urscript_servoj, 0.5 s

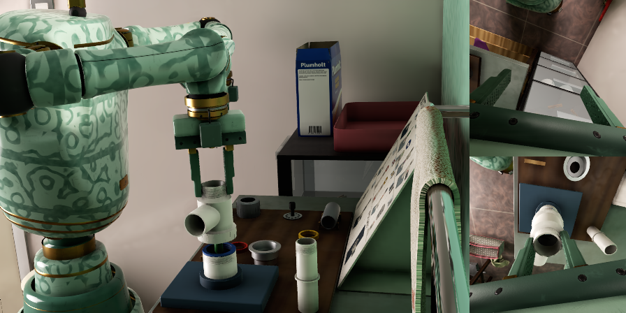R joints 121 75 -107 109 -120 111 -107, 446 -403 198, 0 0 -100, 97 24 0, 40. L joints 104 53 -96 135 123 -105 115, 364 191 153, 0 0 -100, 0 100 0, 110. Torso joints 270. Base. Camera 634 -1375 514, -15 95 -26, 99 14 -6
servoj([2.1194, 1.3102, -1.8758, 1.9039, -2.0999, 1.9360, -1.8642]) # right
rq_move(163) # right
servoj([1.8185, 0.9222, -1.6675, 2.3614, 2.1400, -1.8259, 2.0122]) # left
rq_move(0) # left
set_torso([0.270])
set_base([0.000, 0.000, 0.0000])

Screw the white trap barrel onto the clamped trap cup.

servoj([2.0926, 1.3096, -1.8780, 1.9021, -2.0974, 1.9016, -1.8526]) # right
rq_move(183) # right
